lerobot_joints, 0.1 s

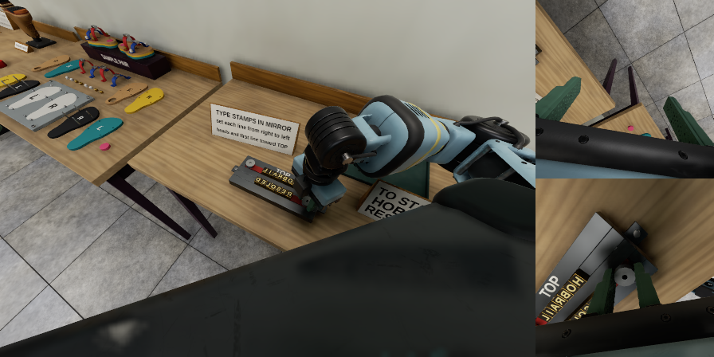R joints 93 47 -71 137 -100 103 166, 346 -175 41, 0 1 -100, -98 -18 -1, 25. L joints 149 55 -87 106 -62 112 -122, 419 284 313, 0 0 -100, 0 100 0, 110. Torso joints 406. Base. Head -17 56. Camera 182 -22 439, 53 -17 -83, -30 -95 0
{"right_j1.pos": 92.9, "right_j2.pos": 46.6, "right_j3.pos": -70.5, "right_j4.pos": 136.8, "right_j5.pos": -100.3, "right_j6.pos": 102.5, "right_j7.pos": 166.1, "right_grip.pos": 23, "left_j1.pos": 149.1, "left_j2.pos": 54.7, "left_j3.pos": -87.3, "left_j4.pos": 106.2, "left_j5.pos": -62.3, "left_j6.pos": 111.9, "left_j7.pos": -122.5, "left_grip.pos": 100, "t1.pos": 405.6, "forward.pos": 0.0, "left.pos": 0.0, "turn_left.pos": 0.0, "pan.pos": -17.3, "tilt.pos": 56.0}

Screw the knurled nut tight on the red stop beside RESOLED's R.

{"right_j1.pos": 92.8, "right_j2.pos": 46.6, "right_j3.pos": -70.3, "right_j4.pos": 137.0, "right_j5.pos": -100.3, "right_j6.pos": 102.2, "right_j7.pos": 166.7, "right_grip.pos": 37, "left_j1.pos": 149.1, "left_j2.pos": 54.7, "left_j3.pos": -87.3, "left_j4.pos": 106.2, "left_j5.pos": -62.3, "left_j6.pos": 111.9, "left_j7.pos": -122.5, "left_grip.pos": 100, "t1.pos": 405.6, "forward.pos": 0.1, "left.pos": -0.2, "turn_left.pos": 0.0, "pan.pos": -17.4, "tilt.pos": 55.9}
